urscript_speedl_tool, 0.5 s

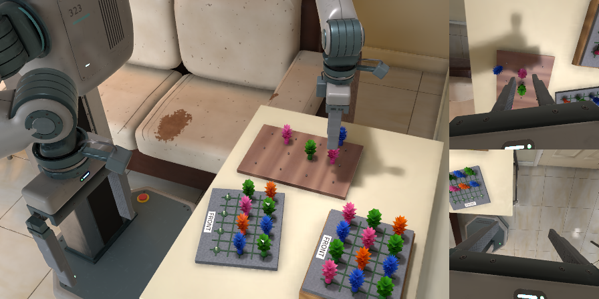R -234 595 474, 0 100 0, -49 0 -87, 128. L 199 769 893, -1 100 0, -16 0 -99, 42. Base. Camera 867, -5 66 75, 100 7 0

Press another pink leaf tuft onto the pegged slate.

speedl(in_tool([0.000, 0.000, 0.000, 0.00, 0.00, 0.00]), a=5) # right
rq_move(0) # right
speedl(in_tool([0.003, -0.002, 0.013, 0.00, 0.00, 0.00]), a=5) # left
rq_move(172) # left
set_base([0.000, 0.000, 0.000])
